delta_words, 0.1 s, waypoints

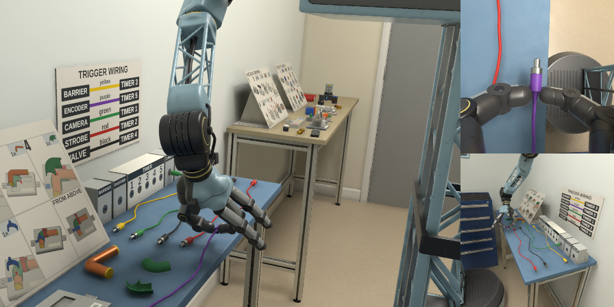R -1 450 1039, 26 88 40, 94 -12 -33, 7, tips 0 -18 158, 30 107 170, 0 12 160, -30 106 170. Camera 1350, 2 25 97, 100 -6 0

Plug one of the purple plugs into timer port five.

R right 4 up 2 away 13 tipaway 0 close 7t500509495i500494504m500487493r500495503
